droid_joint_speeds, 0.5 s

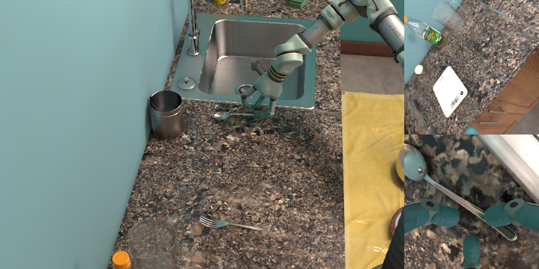R joints 49 115 -87 102 -101 33 17, 240 -706 940, 36 -22 -91, -77 48 -42, 28, tips 0 -22 133, 19 11 133, -19 11 133. L joints 75 42 -29 142 -124 98 -99, 394 71 1252, 46 -74 -50, -89 -40 -23, 142, tips 0 82 147, 71 -41 147, -71 -41 147. Torso joints 396. Camera 1139 314 2196, -39 -58 -71, -81 59 -3

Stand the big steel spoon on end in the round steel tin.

[0.00, -0.02, -0.03, -0.03, 0.02, -0.02, -0.03, 0.80, 0.000, 0.000, 0.000, 0.000, 0.000, 0.000, 0.000, 0.000, 0.000, 0.00, 0.00, 0.00, 0.00, 0.00, 0.00, 0.00, 0.00, 0.000, 0.000, 0.000, 0.000, 0.000, 0.000, 0.000, 0.000, 0.000, 0.000]
